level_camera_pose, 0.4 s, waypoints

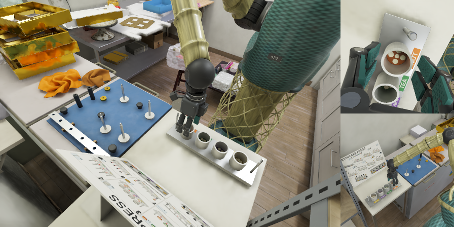R 103 486 412, 0 100 1, 58 -1 82, 66. Camera 567, 5 72 69, 100 -7 0
R526622353500600501558499582066

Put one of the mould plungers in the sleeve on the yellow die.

R511610363500600501558499582066
